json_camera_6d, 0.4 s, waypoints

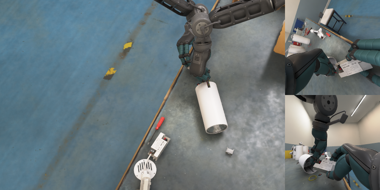R 193 -124 1551, 16 99 3, -69 13 -71, 34, tips 16 22 124, 23 71 125, 7 71 125, -10 43 56. L 239 -68 1504, 51 46 73, 50 -85 18, 0, tips 9 -44 125, 17 -47 124, 6 -45 65, -10 -42 58. Base. Camera 1352, -8 -49 -87
{"right": {"position": [0.193, -0.124, 1.551], "rotation": [0.707, -0.094, -0.701, -0.690, 0.129, -0.712], "gripper": 0.034, "thumb": [0.016, 0.022, 0.124], "index": [0.023, 0.071, 0.125], "middle": [0.007, 0.071, 0.125], "ring": [-0.010, 0.043, 0.056]}, "left": {"position": [0.239, -0.068, 1.504], "rotation": [-0.697, -0.280, 0.660, 0.505, -0.845, 0.176], "gripper": 0.000, "thumb": [0.009, -0.044, 0.125], "index": [0.017, -0.047, 0.124], "middle": [0.006, -0.045, 0.065], "ring": [-0.010, -0.042, 0.058]}, "base": [0.000, 0.000, 0.000]}

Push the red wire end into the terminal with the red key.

{"right": {"position": [0.192, -0.125, 1.551], "rotation": [0.701, -0.097, -0.707, -0.691, 0.153, -0.706], "gripper": 0.019, "thumb": [0.018, 0.051, 0.115], "index": [0.022, 0.056, 0.121], "middle": [0.006, 0.059, 0.121], "ring": [-0.010, 0.043, 0.056]}, "left": {"position": [0.239, -0.068, 1.504], "rotation": [-0.754, -0.196, 0.627, 0.431, -0.867, 0.248], "gripper": 0.000, "thumb": [0.015, -0.054, 0.122], "index": [0.019, -0.040, 0.122], "middle": [0.006, -0.044, 0.065], "ring": [-0.010, -0.042, 0.058]}, "base": [0.000, 0.000, 0.000]}
